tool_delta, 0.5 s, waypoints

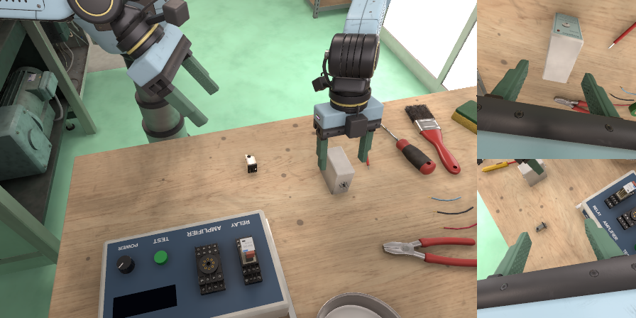R -71 342 409, 59 80 -14, -16 -5 -99, 75. L 187 500 408, 6 97 -25, 98 -1 20, 75. Camera 1487, -3 77 64, 100 4 0

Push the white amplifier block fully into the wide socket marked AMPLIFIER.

R500500500 L502500540500500500500
